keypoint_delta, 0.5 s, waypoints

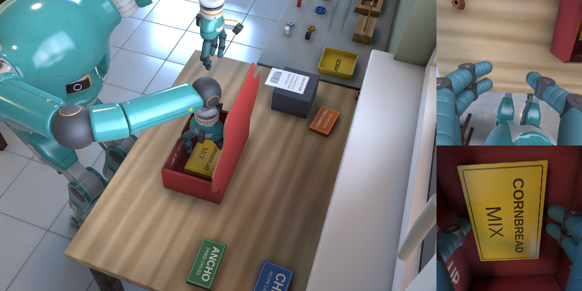R -26 977 756, 1 100 0, 94 0 -35, 91, tips 0 -55 145, 12 53 147, -12 53 146. L -16 839 988, 0 100 0, -36 0 -93, 40, tips 0 29 146, 12 -28 147, -12 -28 147. Base. Camera 1000, 0 78 63, 100 0 0

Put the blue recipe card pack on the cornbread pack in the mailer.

R484402459500500501499501499t500500500i500501500m500500500 L500500500498500496502500504t500500500i500499500m500500500
